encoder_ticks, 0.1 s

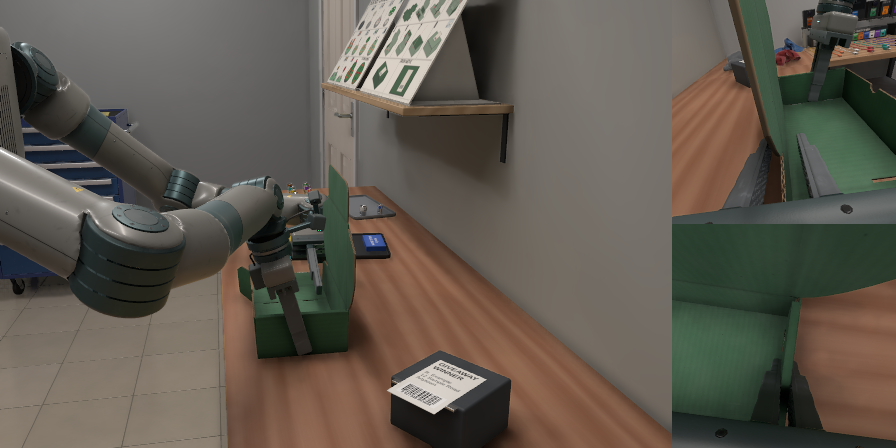R joints 67 21 -86 100 -127 84 71, 617 -32 821, 26 4 -96, 15 -99 0, 9. L joints 34 35 -34 72 -67 68 -82, 664 171 844, 13 -92 -36, -99 -15 1, 36. Torso joints 733. Base. Camera 666 -987 1298, 1 96 -27, 100 -1 -1
2807,2291,1070,3190,606,3008,2853,9,2439,2452,1663,2871,1288,2824,1121,36,733,0,0,2048

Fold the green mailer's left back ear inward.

2804,2290,1070,3184,608,3004,2850,0,2449,2539,1637,2948,1218,2816,1172,36,733,0,0,2048
